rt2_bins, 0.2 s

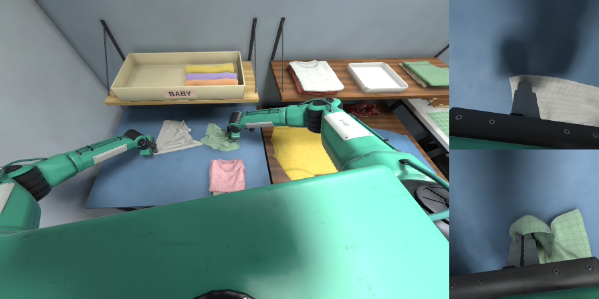R 653 -172 23, 23 -3 -97, -96 15 -23, 2. L 637 319 15, 21 -7 -97, 97 -14 22, 0. Base. Camera 122 -11 807, 49 -9 -87, -18 -98 0

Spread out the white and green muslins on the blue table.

0 128 123 129 128 128 128 255 128 128 128 129 129 128 255 128 128 128
